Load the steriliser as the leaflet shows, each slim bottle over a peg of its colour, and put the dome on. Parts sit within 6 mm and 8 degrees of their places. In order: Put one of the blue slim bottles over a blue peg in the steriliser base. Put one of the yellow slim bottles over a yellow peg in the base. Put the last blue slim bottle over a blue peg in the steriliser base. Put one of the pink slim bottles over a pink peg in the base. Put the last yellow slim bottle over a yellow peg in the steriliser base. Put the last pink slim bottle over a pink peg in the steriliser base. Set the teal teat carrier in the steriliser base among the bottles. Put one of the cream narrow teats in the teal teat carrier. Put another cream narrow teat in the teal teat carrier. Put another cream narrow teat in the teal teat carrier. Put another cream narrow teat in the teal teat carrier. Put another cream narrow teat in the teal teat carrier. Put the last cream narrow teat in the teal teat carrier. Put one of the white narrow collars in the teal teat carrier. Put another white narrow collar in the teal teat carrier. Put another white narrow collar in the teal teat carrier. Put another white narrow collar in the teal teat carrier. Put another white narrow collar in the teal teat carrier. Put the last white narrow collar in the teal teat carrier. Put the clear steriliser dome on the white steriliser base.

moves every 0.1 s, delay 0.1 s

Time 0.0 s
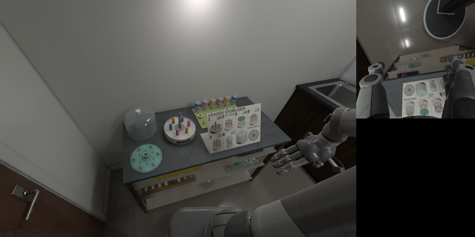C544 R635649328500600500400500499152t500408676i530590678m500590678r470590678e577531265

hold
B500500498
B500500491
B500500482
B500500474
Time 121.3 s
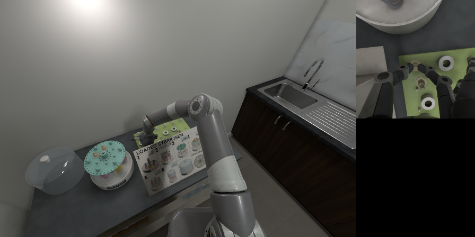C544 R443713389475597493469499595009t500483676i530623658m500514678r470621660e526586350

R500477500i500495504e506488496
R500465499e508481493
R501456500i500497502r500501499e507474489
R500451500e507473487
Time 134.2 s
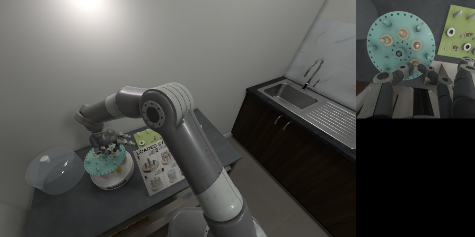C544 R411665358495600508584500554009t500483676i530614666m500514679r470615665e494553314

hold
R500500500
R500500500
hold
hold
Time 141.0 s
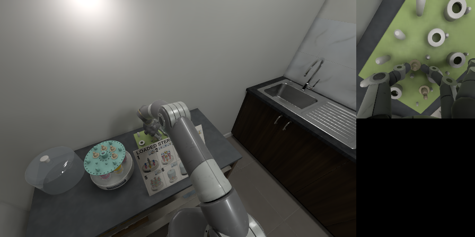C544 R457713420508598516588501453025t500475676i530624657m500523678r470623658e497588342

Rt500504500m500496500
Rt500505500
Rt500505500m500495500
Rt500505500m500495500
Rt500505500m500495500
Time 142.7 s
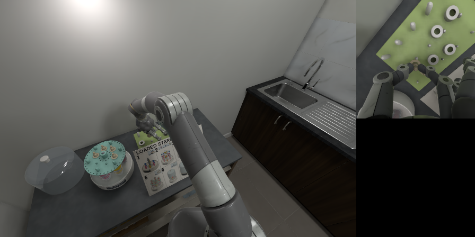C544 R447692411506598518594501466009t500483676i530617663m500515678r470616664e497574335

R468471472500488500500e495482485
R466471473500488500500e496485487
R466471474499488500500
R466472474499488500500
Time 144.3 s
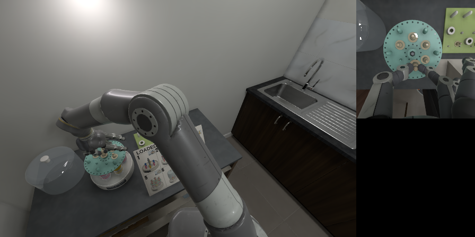C544 R402660350492598516591500542008t500483676i530616664m500515678r470614666e491550307

R501515490
R501509496499499500500
R501504498
R500502499
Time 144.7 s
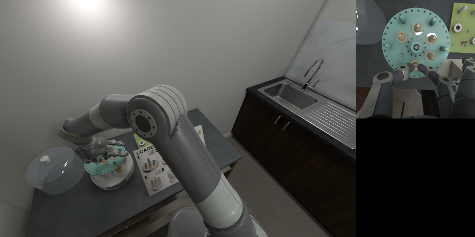C544 R403665346492598516589500546008t500483676i530616664m500515678r470614666e490550306

R500501499
hold
hold
hold
R500506501
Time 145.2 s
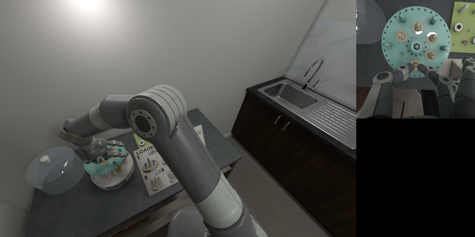C544 R403666346492598516589500546008t500483676i530616664m500515678r470614666e490550306

R501512501
R501513501
R501509500
R500505500
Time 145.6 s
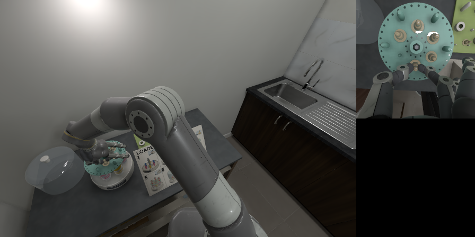C544 R403671346492598515589500546008t500483676i530616664m500515678r470614666e489551307

R500503500
R500502500
hold
hold
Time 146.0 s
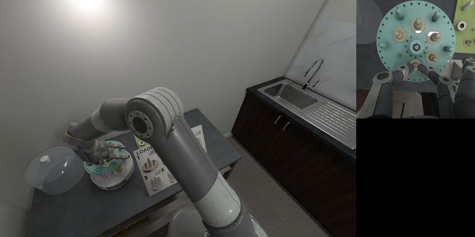C544 R403672346492598516589500546008t500483676i530616664m500515678r470614666e488552307

Rt500501500m500497499r500505496
Rm500499500r500502499
Rt500499500m500501500r500501500
Rt500498500m500502500
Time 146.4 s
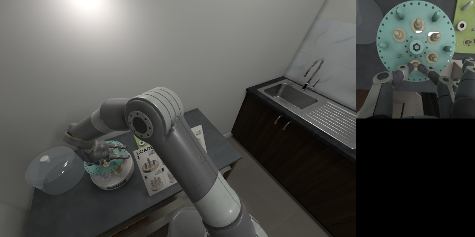C544 R403672346492598516589500546009t500483676i530616664m500515678r470615666e488552307

Rt500496500m500504500
Rt500496500m500504500
Ri500502498r500503497
Rt500498500i500506496m500502500r500507494
Ri500507494r500509492
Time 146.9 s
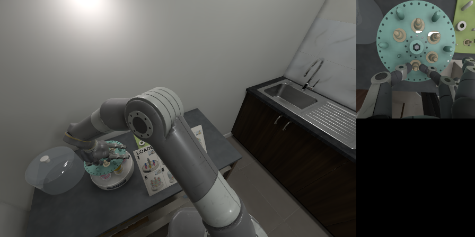C544 R403672346492598516589500546017t500479676i530616664m500519678r470613667e488552307

R500493500t500499500i500506495m500501500r500510492
R501485500500499500500i500504497r500509492
R501472502i500503498r500509492
R503465506500497500500r500505496
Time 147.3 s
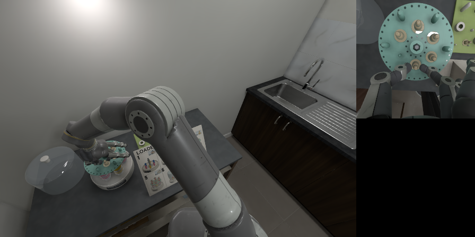C544 R403669346492598516589500546019t500478676i530623658m500520678r470619662e489551307

R507471516501491500500r500505496
R511483527501485500500
R513496532500482500500
R515505532500482501500e517506523
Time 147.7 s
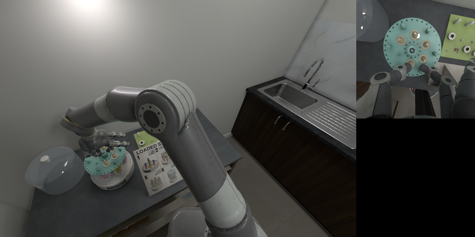C544 R406657353490598516582499558020t500477676i530624658m500520678r470624658e495547307

R516509530501482501500i500501499
R518510530501482501500r500502498
R520511529500482501500
R521511529501482501500
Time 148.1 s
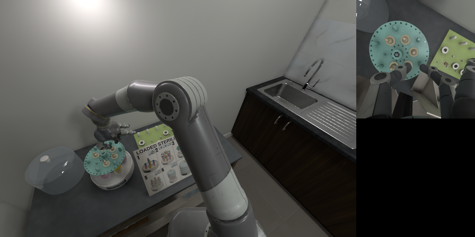C544 R413660367485598513562500578020t500477676i530624658m500520678r470623658e503550317

R522514527501482501500
R523518525500482501500i500502498
R525526525500482501500
R526532524500483502500
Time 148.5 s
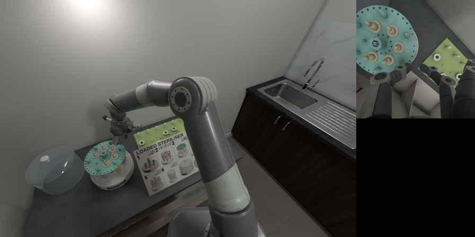C544 R423666379480598508537499593020t500477676i530623658m500520678r470623659e511554326

R527535522500483502500e524524528
R528535520500482501500
R530535520501482501500
R530536518501482501500
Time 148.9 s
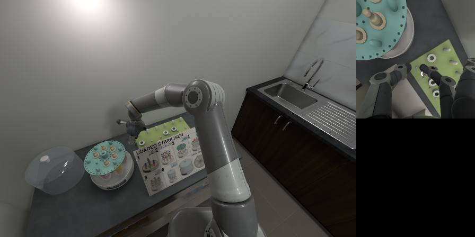C544 R434682389477597502510500599020t500477676i530623659m500520678r470623659e521565338

R530535516500482501500
R530534514499483501500
R526529512500486501500
R520522508500489501500
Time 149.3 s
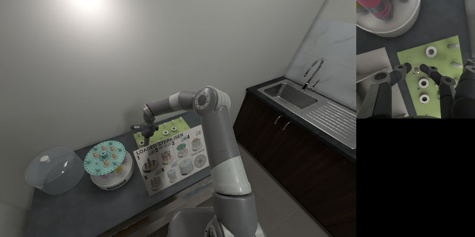C544 R448697396476597496482500598020t500477676i530623659m500520678r470623659e530577347

R512513504500493501500
R507507503500497500500
R503503501
R502502500500499500500
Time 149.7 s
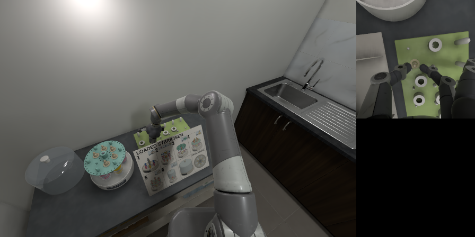C544 R454704398475597492471500596020t500477676i530623659m500520678r470623659e535583350

hold
hold
hold
R499508499t500497500m500503500
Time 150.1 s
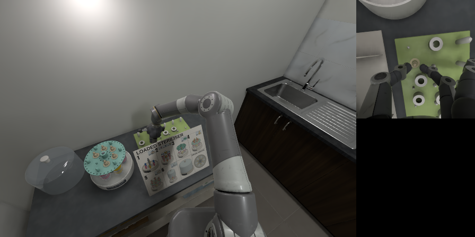C544 R455705399475597492470500595020t500477676i530623659m500520678r470623659e535584350

R500516499e499510504
R500517499m500502500e499511504
R500513500501500500500e499508503
R500509500
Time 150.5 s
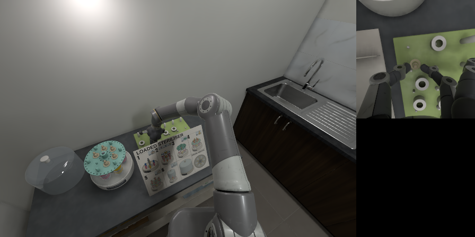C544 R455710398475597492470500595025t500475676i530623659m500523678r470623659e535587351

R500505500
hold
R500501500
hold
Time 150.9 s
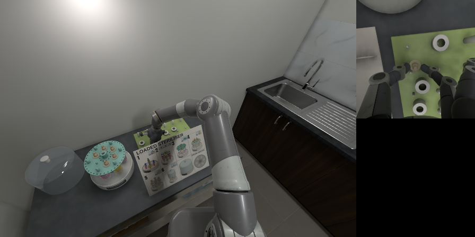C544 R455713398475597493470499595025t500475676i530623659m500523678r470623659e534589352

hold
hold
Rt500506500i500502498m500495500r500502498
hold
Rm500495500
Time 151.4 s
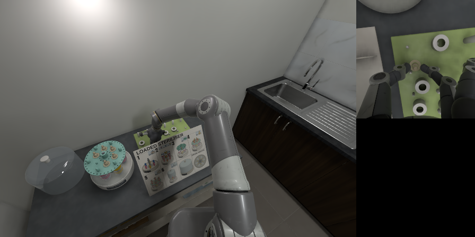C544 R455713398475597493470499595021t500477676i530622659m500521678r470622659e534589352

Rt500506500m500495500
Rt500505500m500495500
Rt500505500m500495500
Rt500506500m500494500
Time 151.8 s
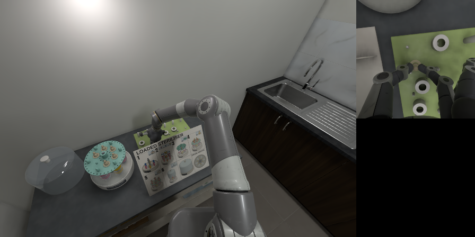C544 R455713398475597493470499595010t500483676i530622659m500516678r470622660e534589352

Rt500502499i500502498m500496498r500502498
R500496500i500499500r500500499
R500489500i500499501r500499501
R496478499
R490467497500498500500
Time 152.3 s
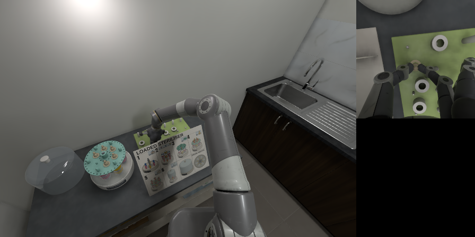C544 R455711398475597493470499595009t500483676i530618662m500515678r470619662e534588352

R481461493500495500500i500501499m500497499r500500499
R472461490499493499500
R466462489499492499500
R464463488500491500500i500499501r500497502e482492493
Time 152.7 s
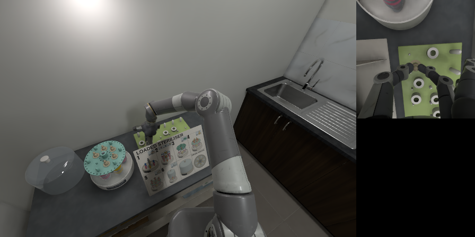C544 R447695396476597491464499593009t500483676i530620661m500515678r470619662e530580348

R466463486500491500500
R467463484500491500500
R467463483500491500500
R467464481500491500500
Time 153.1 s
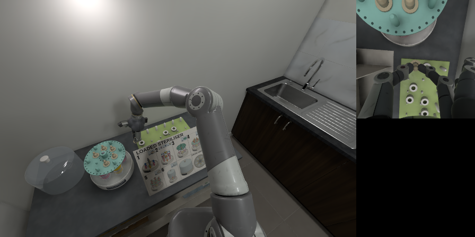C544 R431678389478597488451499587009t500483676i530619662m500515678r470616663e522575344

R467465479500491500500
R467468476499490500500
R465474472499490500500
R464481468500489500500
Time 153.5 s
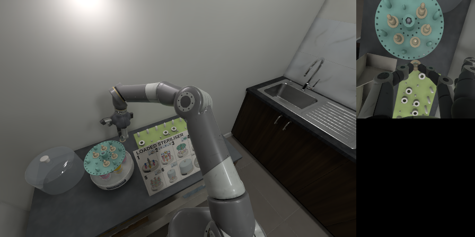C544 R416662380480597485439500579009t500483676i530619662m500515678r470616664e511571340

R465488464500488500500e476503492
R466494461500488500500
R468501460500488500500
R471507459500488500500
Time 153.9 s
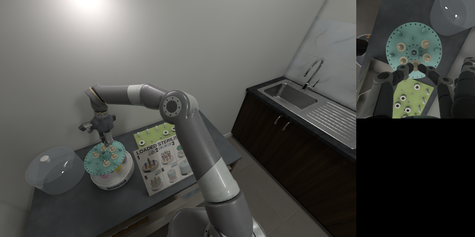C544 R400657364483597481426500567009t500483676i530619662m500515678r470616664e500572335

R477513465500491500500
R486519477500494501500
R493519488499496501500
R497513494
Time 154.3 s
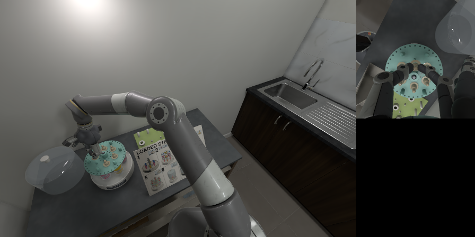C544 R390662349486597479417500555009t500483676i530619662m500515678r470616664e492575332

R499506497
R500503498
hold
hold
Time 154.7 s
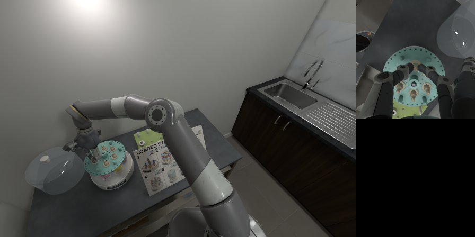C544 R389666347486597478416500554009t500483676i530619662m500515678r470616664e490577333

hold
hold
R501505500
R502511500
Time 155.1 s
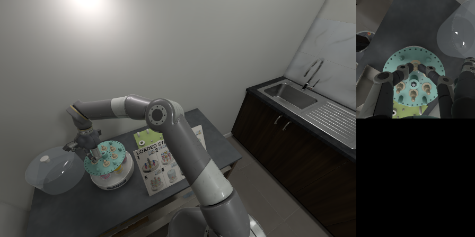C544 R389667347486597478416500554009t500483676i530619662m500515678r470616664e490577333

R502512500
R501508500
R500505500
R500503500
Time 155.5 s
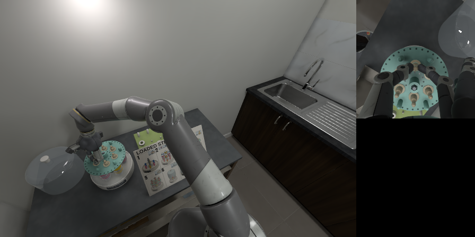C544 R389671347486597478416500554009t500483676i530619662m500515678r470616664e490579334

R500502500
R501501500
hold
hold
hold
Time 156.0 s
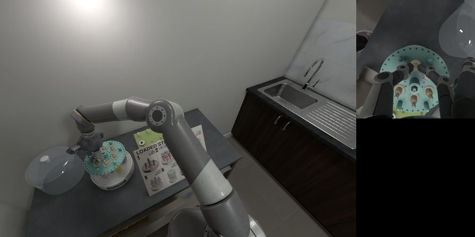C544 R390672347486597478416500554009t500483676i530619662m500515678r470616664e490579334

Rt500501500m500499500
Rt500499500m500499500
Rt500498500m500501500
Rt500497500m500503500
Rt500496500m500504500
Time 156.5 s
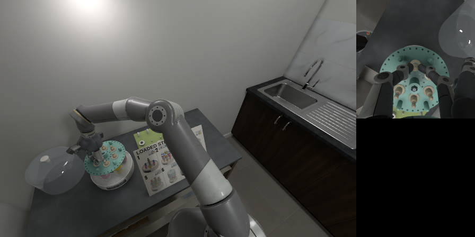C544 R390672347486597478416500554010t500482676i530619662m500516678r470616664e490579334

Rt500495500i500501499m500504500r500501499
Ri500503497r500505497
Rt500498500i500504496r500507495
Rr500506495
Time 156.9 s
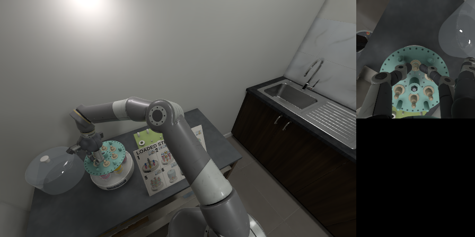C544 R390672347486597478416500554019t500478676i530618663m500520678r470618663e490579334

Rr500503497
R500496500500499500500r500504497
R501490500e502498500
R505482506501499499500r500504496e504494499
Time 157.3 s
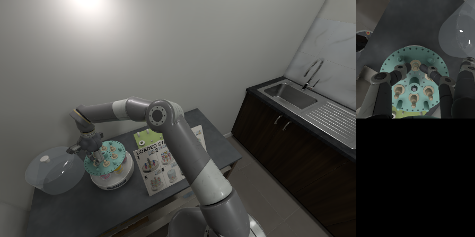C544 R389671347486597478416500554020t500477676i530618663m500520678r470621660e490579334

R511476515502497499500e506490498
R517477524503495499500e507491500
R524484534504493498500e509496503
R529493540504492497500e509499505
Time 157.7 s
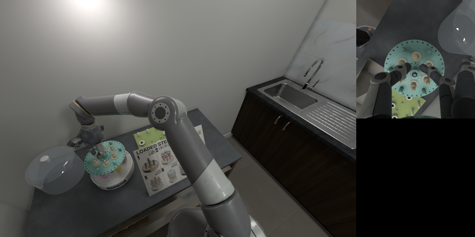C544 R394662354488597481413499550020t500477676i530618663m500520678r470625657e493575334

R530500542504491497500e508502506
R529505541505491497500e508504507
R529510540505492497500
R529515539505492498500
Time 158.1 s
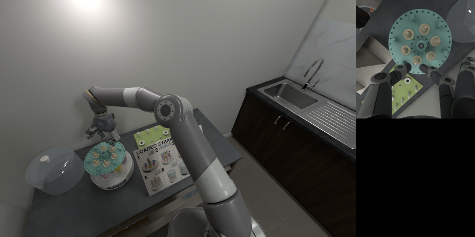C544 R407661372494599486407499538020t500477676i530618663m500520678r470625657e498576336

R528518540505492498500
R526521538505492498500
R525527535504493499500
R524530533504494499500
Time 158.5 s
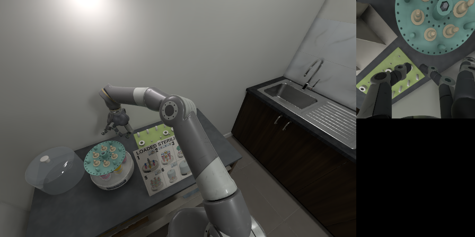C544 R420669390498600493403500526020t500477676i530618663m500520678r470625657e501580340

R523533530505494499500
R518530526504494500500
R514524520503495500500
R510517514i500505496
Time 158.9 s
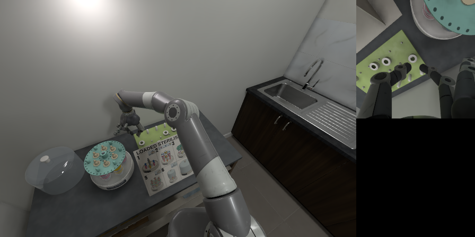C544 R430683403500600498401500516020t500477676i530618663m500520678r470625657e504588345

R506509508502499500500
R503505504i500505496
R502502502i500504496
R501501501i500503497
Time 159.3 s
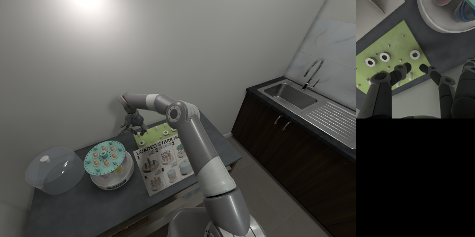C544 R433689408500600500401500513020t500477676i530622660m500520678r470625657e505591347

Ri500503497
Ri500505496
hold
Ri500503497
